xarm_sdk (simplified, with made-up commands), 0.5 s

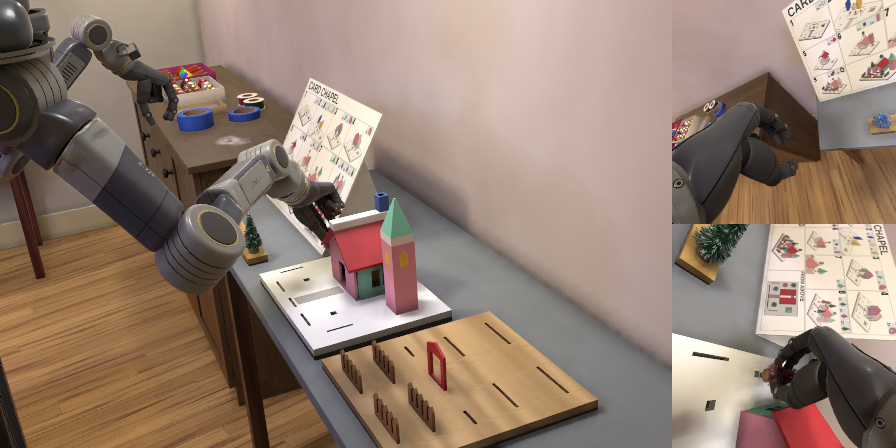R 547 -3 56, 41 -19 -89, 45 90 2, 21, tips 14 27 124, 24 63 126, 6 63 125, -10 41 61, -22 40 55. L 333 471 223, 0 1 -100, -91 -42 0, 28, tips 15 -25 124, 24 -68 125, 6 -68 125, -10 -40 66, -21 -39 59. Base. Camera 136 -1258 635, 30 87 -39, 93 -36 -9
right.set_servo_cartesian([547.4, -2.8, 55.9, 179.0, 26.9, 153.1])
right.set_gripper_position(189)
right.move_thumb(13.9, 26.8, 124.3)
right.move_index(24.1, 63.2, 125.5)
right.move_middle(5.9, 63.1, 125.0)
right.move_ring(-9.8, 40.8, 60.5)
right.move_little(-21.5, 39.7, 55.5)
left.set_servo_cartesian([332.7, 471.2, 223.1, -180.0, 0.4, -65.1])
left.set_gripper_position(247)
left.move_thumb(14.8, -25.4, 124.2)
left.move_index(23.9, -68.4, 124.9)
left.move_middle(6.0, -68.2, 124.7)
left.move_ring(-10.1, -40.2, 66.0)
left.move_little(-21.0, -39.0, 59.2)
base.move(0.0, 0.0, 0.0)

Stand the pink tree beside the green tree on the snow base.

right.set_servo_cartesian([547.8, -2.3, 47.8, 179.4, 26.3, 153.3])
right.set_gripper_position(55)
right.move_thumb(14.9, 31.5, 123.7)
right.move_index(23.6, 61.1, 125.3)
right.move_middle(5.8, 61.4, 124.4)
right.move_ring(-9.9, 41.0, 60.2)
right.move_little(-21.1, 39.6, 56.2)
left.set_servo_cartesian([332.8, 471.0, 223.1, -180.0, 0.3, -65.1])
left.set_gripper_position(244)
left.move_thumb(14.9, -26.1, 124.2)
left.move_index(23.8, -67.6, 124.9)
left.move_middle(6.0, -67.6, 124.7)
left.move_ring(-10.2, -40.1, 65.9)
left.move_little(-21.1, -39.1, 58.8)
base.move(0.1, -0.1, 0.0)
